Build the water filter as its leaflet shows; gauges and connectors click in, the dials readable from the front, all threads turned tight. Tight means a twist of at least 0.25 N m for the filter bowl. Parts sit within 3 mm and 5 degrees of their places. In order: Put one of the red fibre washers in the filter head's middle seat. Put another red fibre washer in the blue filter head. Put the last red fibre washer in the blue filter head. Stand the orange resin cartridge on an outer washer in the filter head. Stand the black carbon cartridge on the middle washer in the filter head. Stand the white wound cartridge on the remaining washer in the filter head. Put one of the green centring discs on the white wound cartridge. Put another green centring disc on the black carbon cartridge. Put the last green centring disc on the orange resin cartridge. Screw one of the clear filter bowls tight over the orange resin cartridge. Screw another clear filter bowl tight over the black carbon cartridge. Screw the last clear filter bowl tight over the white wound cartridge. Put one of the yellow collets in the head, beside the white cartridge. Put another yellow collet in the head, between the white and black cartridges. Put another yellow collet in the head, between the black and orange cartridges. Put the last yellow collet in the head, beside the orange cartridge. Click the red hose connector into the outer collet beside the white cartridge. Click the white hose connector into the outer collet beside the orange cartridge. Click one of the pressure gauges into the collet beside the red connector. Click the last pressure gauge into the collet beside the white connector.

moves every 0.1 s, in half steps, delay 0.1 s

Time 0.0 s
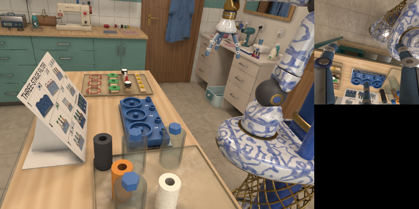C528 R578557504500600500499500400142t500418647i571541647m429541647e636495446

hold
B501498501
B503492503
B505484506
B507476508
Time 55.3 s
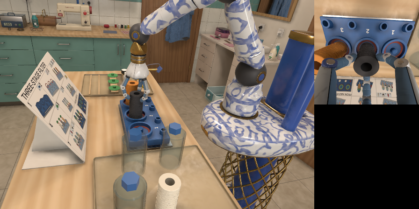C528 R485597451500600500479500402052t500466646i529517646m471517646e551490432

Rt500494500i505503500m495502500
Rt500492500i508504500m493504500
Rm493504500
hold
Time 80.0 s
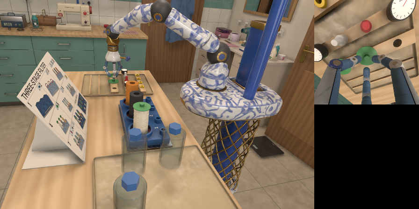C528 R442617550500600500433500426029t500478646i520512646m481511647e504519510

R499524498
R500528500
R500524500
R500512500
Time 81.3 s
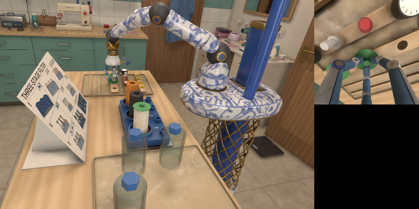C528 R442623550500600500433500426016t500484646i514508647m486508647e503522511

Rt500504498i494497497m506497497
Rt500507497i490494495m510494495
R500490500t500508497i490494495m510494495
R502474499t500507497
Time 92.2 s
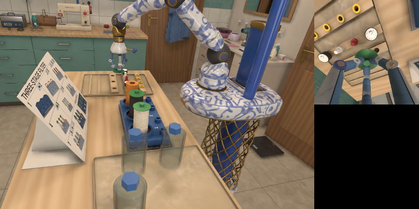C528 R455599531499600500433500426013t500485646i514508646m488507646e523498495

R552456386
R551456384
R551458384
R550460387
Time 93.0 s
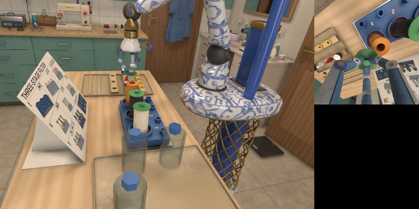C528 R476583483499600501433500426013t500485646i513508646m488507646e551485484

R512518468
Rt500504498i494496496m504497497
hold
R501500502
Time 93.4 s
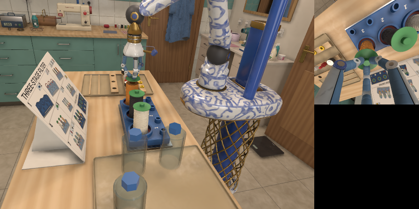C528 R478585477500600500433500426013t500485646i513508646m488507646e551485482

Rt500505498i494497497
R500506500
R500518500
R498524501
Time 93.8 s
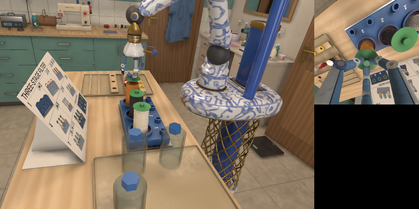C528 R478586477500600500433500426014t500485646i513508645m488507645e550485482

R498522501
R500514500
hold
hold
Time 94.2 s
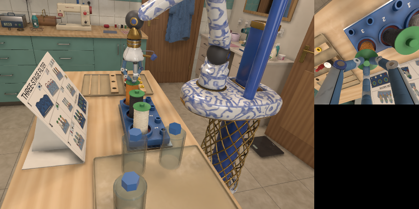C528 R478590477500600500433500426014t500485646i513508645m487507645e549486481

hold
R500500500t500502499i498498499m502498499
Rt500501500i499500500m501500500
Rt500499500i501500500m499501500
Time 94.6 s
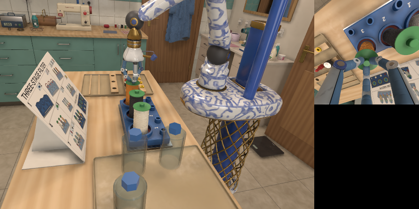C528 R478590477500600500433500426014t500485646i513508646m487507646e549486481

Rt500498500i501501500m499501500
Rt500497500i502501500m498501500
Rt500497500i503501500m497501500
Rt500491500i508504500m492505500
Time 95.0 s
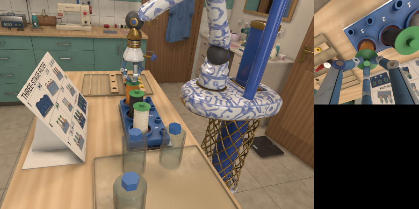C528 R478590477500600500433500426020t500482646i515510646m485508646e549486481

Rt500486500i513507500m488508500
Rm489507501
Ri507504501
Rt500497500
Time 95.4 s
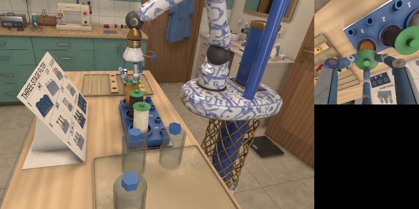C528 R478590477500600500433500426046t500468646i527516646m473515646e549486481

Rm498501500
R500492500i501500500
R500478500
R500468500
R500464500
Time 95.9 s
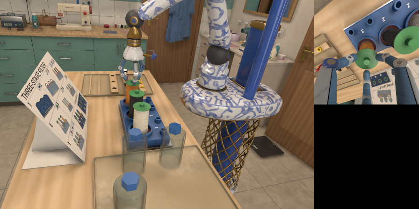C528 R478587477500600500433500426050t500467646i529516647m472516647e550485482

R501472502
hold
hold
hold
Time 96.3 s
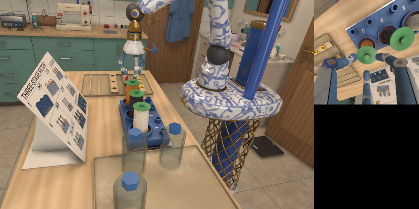C528 R478583477500600500433500426050t500467646i529516647m472516647e552484483

B500502500
B500507500
B500516500
B500525500
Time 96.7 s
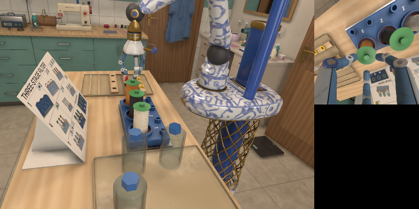C528 R479583475500600500433500426050t500467646i529516647m472516647e552484480

B500533500
B501539500
B501544500
B500547500
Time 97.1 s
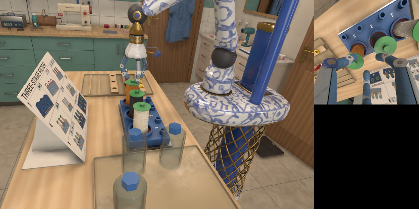C528 R483583461500600500433500426050t500467646i529516647m472516647e557484465

B500550500
B501550501
B501548501
B500545500
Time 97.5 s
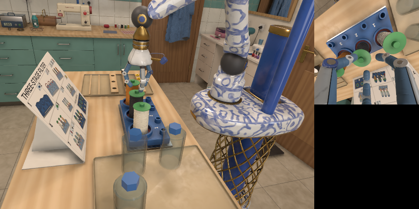C528 R488583440500600500433500426050t500467646i529516647m472516647e562484444

B500541500
B500536500
B500529500
B500520500
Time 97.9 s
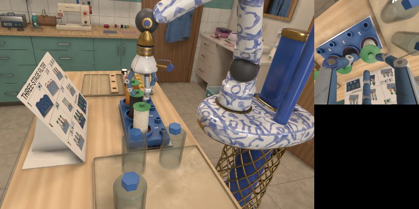C528 R493583424500600500433500426050t500467646i529516647m472516647e567484429

B500511500
hold
hold
hold
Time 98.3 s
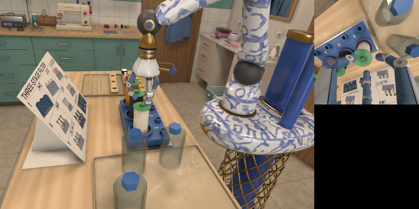C528 R494583420500600500433500426050t500467646i529516647m472516647e567484426

hold
hold
hold
R515500485500474500500
